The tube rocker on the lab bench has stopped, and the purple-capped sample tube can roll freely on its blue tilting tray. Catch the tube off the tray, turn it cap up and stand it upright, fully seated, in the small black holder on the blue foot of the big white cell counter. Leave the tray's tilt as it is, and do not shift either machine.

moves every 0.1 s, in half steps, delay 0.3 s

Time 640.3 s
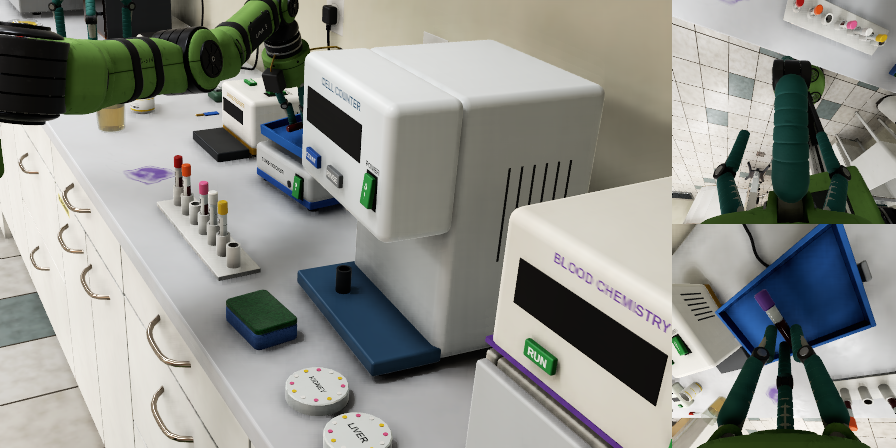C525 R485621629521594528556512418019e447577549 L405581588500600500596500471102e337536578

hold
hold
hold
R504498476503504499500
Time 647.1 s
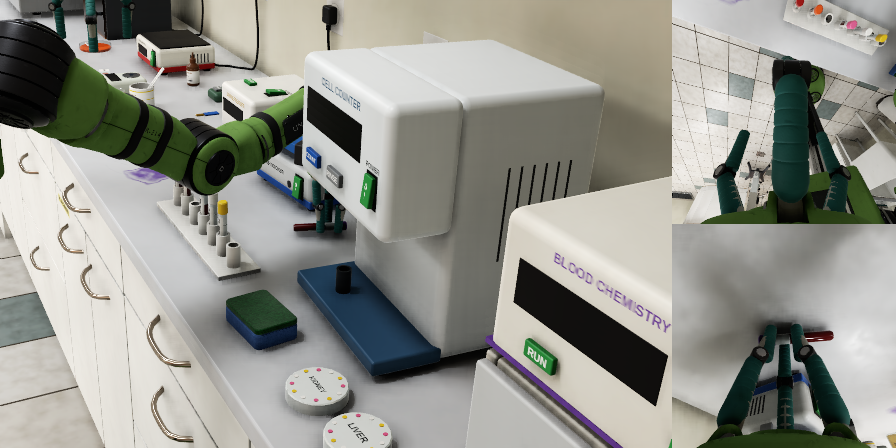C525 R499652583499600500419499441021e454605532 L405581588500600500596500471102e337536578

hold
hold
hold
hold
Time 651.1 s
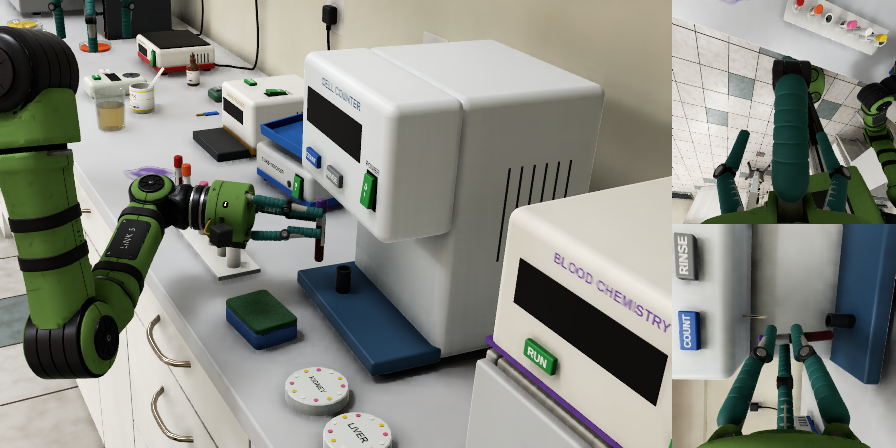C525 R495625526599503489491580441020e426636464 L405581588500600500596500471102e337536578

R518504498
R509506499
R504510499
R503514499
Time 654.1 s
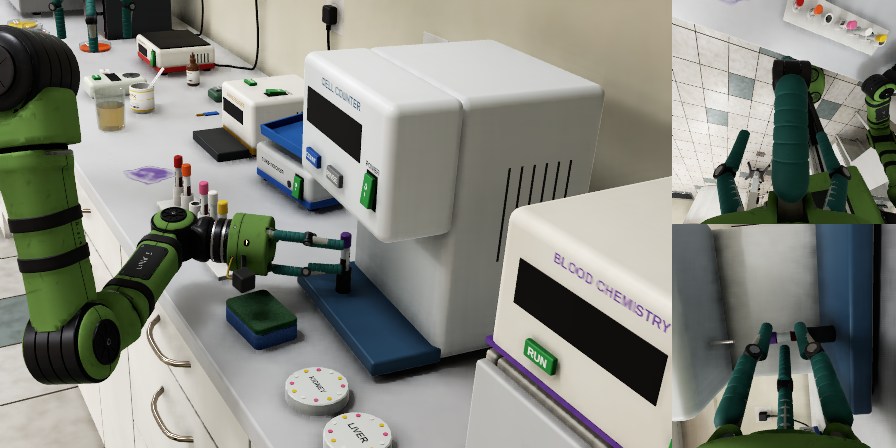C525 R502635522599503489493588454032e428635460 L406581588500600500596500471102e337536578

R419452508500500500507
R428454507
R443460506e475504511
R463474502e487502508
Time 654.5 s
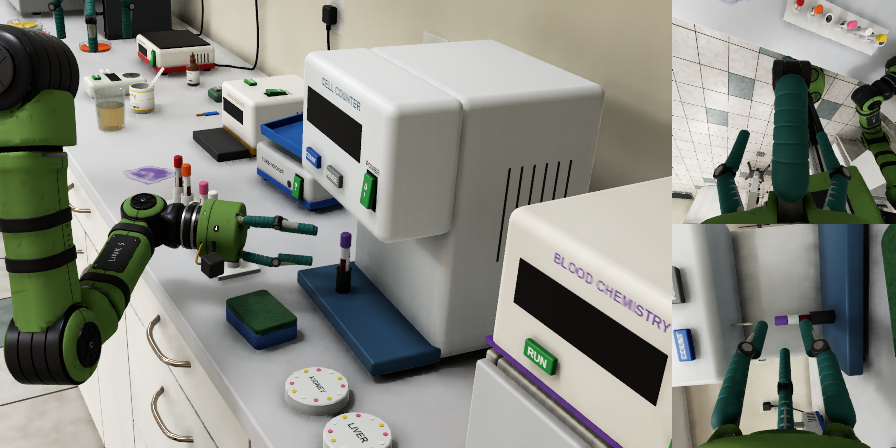C525 R490630524599503490492588454046e422636461 L405581588500600500596500471102e337536578

R480484502501502498500
R494494500
hold
hold
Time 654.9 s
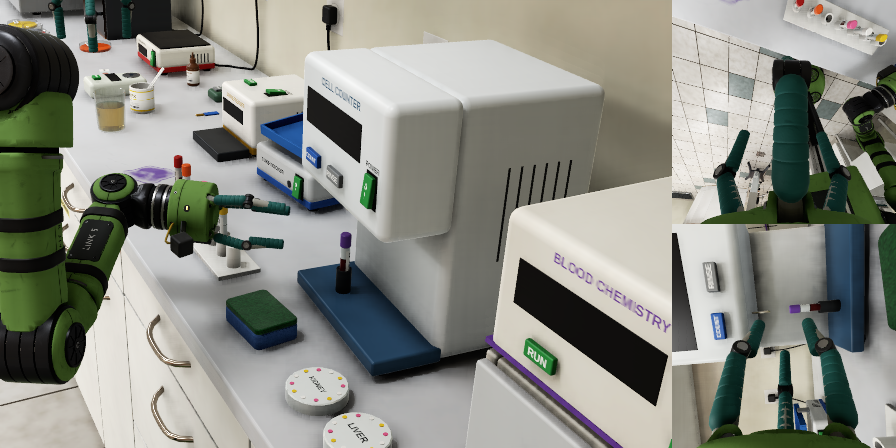C525 R481624524599504490492588454050e417637462 L405581588500600500596500471102e337536578

hold
hold
hold
hold
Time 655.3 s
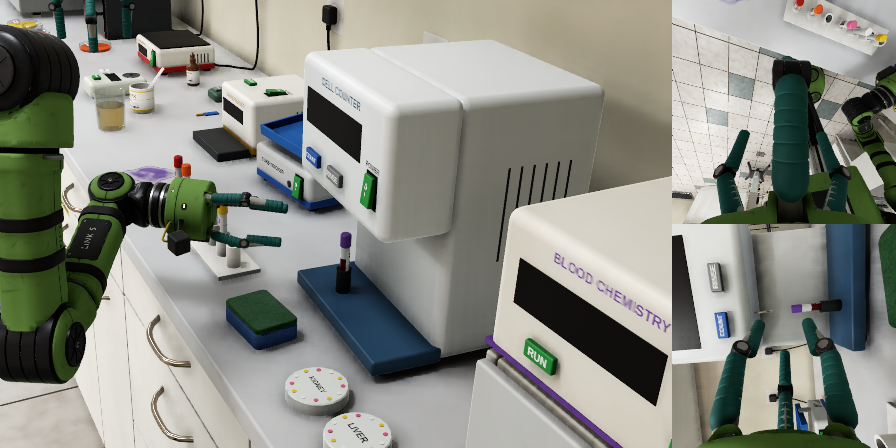C525 R481624524599503489492588454050e417637463 L405581588500600500596500471102e337536578

hold
hold
hold
hold
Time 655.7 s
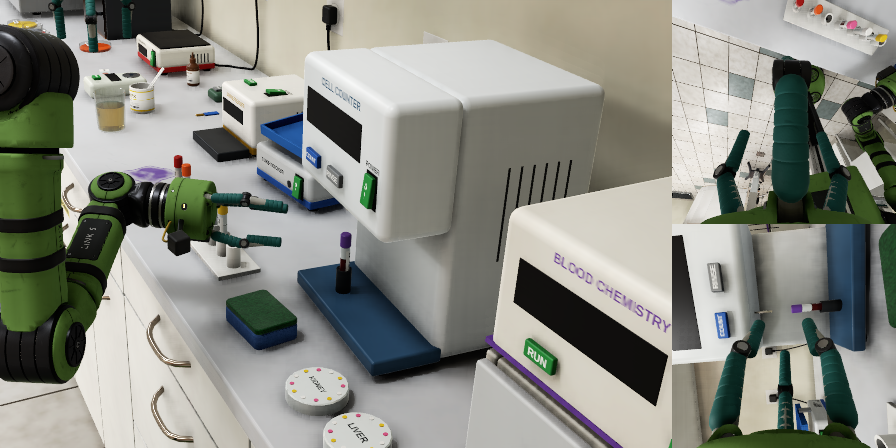C525 R481624524599503489492588454050e417637463 L405581588500600500596500471102e337536578

done
